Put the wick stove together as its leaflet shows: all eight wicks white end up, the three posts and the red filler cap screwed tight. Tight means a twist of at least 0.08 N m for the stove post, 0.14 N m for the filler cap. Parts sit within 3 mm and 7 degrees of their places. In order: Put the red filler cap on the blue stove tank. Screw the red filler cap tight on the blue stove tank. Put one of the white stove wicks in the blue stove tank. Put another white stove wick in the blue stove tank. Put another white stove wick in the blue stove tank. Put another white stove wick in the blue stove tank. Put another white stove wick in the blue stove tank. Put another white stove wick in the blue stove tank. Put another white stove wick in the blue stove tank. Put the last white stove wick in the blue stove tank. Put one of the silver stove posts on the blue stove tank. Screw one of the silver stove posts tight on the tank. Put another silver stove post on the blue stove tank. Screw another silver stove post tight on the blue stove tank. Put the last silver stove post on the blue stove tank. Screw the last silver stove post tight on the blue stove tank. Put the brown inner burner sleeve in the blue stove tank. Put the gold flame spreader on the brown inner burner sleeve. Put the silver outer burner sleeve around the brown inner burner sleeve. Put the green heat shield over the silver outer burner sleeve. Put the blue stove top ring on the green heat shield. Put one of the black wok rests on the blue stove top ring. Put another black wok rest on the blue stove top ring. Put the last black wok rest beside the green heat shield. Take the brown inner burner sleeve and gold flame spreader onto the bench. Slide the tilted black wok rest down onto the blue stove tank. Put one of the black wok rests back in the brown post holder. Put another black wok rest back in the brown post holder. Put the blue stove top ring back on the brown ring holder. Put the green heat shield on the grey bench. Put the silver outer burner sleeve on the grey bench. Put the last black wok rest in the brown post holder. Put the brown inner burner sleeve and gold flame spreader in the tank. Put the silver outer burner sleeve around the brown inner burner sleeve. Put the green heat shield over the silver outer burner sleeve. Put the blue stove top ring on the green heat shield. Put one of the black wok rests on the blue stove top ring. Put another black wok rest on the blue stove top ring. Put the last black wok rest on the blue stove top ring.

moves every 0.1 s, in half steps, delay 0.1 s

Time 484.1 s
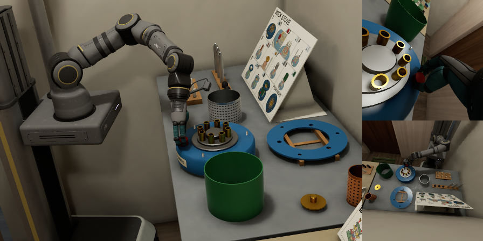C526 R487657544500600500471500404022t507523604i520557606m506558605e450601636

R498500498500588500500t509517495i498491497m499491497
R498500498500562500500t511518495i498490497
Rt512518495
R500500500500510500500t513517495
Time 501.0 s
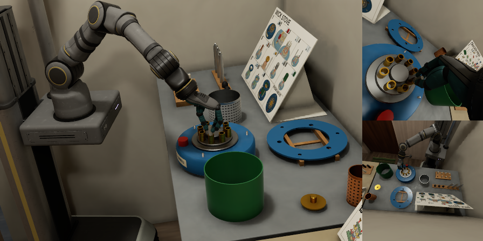C526 R507646537500600500596500471005t513529604i520546605m505548605e436579603

Rt500498500i500503500m500503500
Rt500494500i500507500m500506500
Ri500508500
Rt500497500
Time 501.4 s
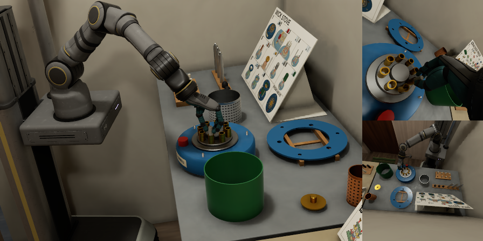C526 R507647537500600500596500471011t512527604i520549605m505552605e436579602

Ri500503500
hold
hold
R500482500e502500508
R500464502t500498500i500502500m500502500
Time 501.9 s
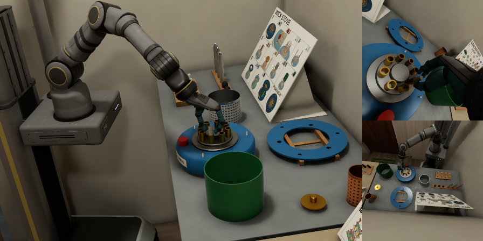C526 R507646537500600500596500471019t512523604i520555605m505555605e436579602

R498452513500496500500
R497456527500492500500
R493474546500486500500
R493490567500480500500
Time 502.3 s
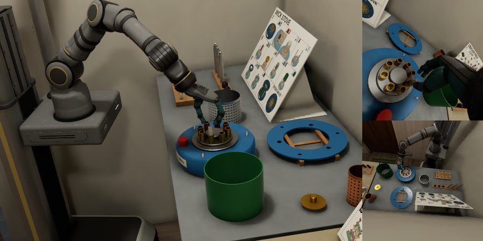C526 R507640539500600500596500473022t512522604i520557605m505557605e434578605

R489504588500474500500
R488510604500470500500
R484514617500466502500
R481514624500464502500
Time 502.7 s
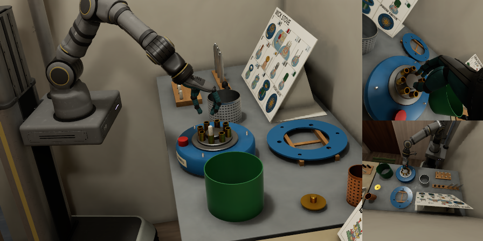C526 R505639553501600500599499486023t512522604i520557605m505557605e428571610

R478514629500462502500
R476514629502462502500
R474514627502462502500
R474514627502462500500
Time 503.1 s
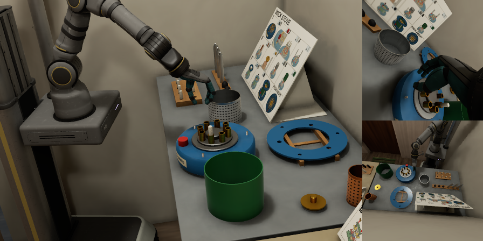C526 R501642575500600499600500509023t512522604i520557605m505557605e419565615

R473514625500464500500
R472514628500464500500
R470514626500464502500
R467514625502464502500
